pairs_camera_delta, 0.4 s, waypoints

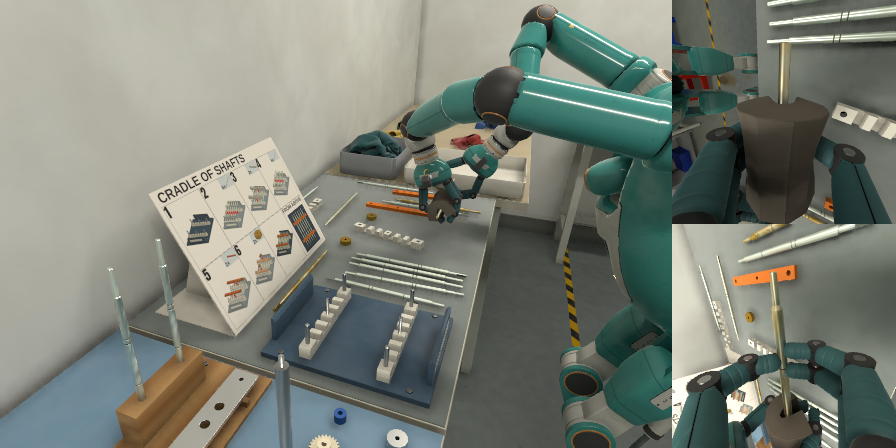R 301 -88 1182, -59 63 51, 72 69 -2, 2, tips 0 -11 128, 12 8 130, -12 8 130. L 270 -18 1091, 36 90 26, -85 20 48, 6, tips 0 12 143, 12 -11 145, -12 -10 145. Base. Camera 554, 1 -90 -43

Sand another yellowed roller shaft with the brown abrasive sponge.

R: position x=+0 y=+0 z=+0 rotation rx=-0.1 ry=+0.1 rz=+0.0 grip=-2 thumb thumb_x=+0 thumb_y=+16 thumb_z=-12 index index_x=+0 index_y=-13 index_z=-8 middle middle_x=+0 middle_y=-15 middle_z=-10 | L: position x=+1 y=+0 z=+0 rotation rx=+0.1 ry=+0.0 rz=+0.0 grip=+2 thumb thumb_x=+0 thumb_y=+2 thumb_z=+2 index index_x=+0 index_y=-1 index_z=+1 middle middle_x=+0 middle_y=-1 middle_z=+1 | base forward=+0 left=+0 turn_left=+0.0
